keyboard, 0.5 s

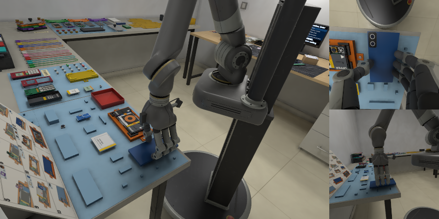R 19 493 508, 1 100 -1, 62 -1 -78, 52, tips 0 -40 175, 30 35 178, 0 35 178, -30 35 178. Base. Camera 534, 6 56 83, 99 -10 0

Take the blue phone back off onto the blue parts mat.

> f10 x15 thumb 0 -7 3 index 0 6 1 middle 0 6 1 ring 0 6 1
